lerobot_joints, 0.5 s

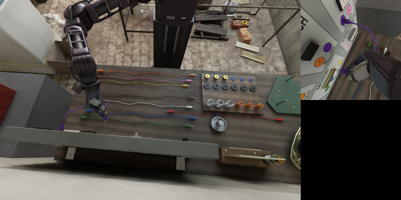R joints 83 58 -77 87 73 -69 135, 616 -277 198, 53 61 -59, 14 -74 -65, 1, tips 13 28 105, 16 47 107, 5 38 53, -8 36 47, -18 35 43. Torso joints 687. Base. Camera 750 -63 739, -36 -6 -93, -9 100 -3
{"j1.pos": 83.2, "j2.pos": 57.7, "j3.pos": -77.1, "j4.pos": 87.3, "j5.pos": 73.3, "j6.pos": -69.4, "j7.pos": 135.1, "grip.pos": 2, "thumb_x.pos": 13.1, "thumb_y.pos": 28.4, "thumb_z.pos": 104.7, "index_x.pos": 16.3, "index_y.pos": 47.0, "index_z.pos": 106.7, "middle_x.pos": 5.5, "middle_y.pos": 37.8, "middle_z.pos": 52.7, "ring_x.pos": -8.5, "ring_y.pos": 36.0, "ring_z.pos": 47.1, "little_x.pos": -18.4, "little_y.pos": 35.1, "little_z.pos": 43.0, "t1.pos": 687.0, "forward.pos": 0.0, "left.pos": 0.0, "turn_left.pos": 0.0}

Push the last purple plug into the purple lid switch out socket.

{"j1.pos": 87.8, "j2.pos": 49.6, "j3.pos": -77.3, "j4.pos": 65.0, "j5.pos": 79.0, "j6.pos": -72.9, "j7.pos": 128.2, "grip.pos": 0, "thumb_x.pos": 18.1, "thumb_y.pos": 51.3, "thumb_z.pos": 95.8, "index_x.pos": 18.0, "index_y.pos": 23.8, "index_z.pos": 95.4, "middle_x.pos": 5.5, "middle_y.pos": 37.5, "middle_z.pos": 53.1, "ring_x.pos": -8.6, "ring_y.pos": 36.3, "ring_z.pos": 47.4, "little_x.pos": -18.0, "little_y.pos": 34.7, "little_z.pos": 43.5, "t1.pos": 686.9, "forward.pos": 0.1, "left.pos": 0.0, "turn_left.pos": 0.0}
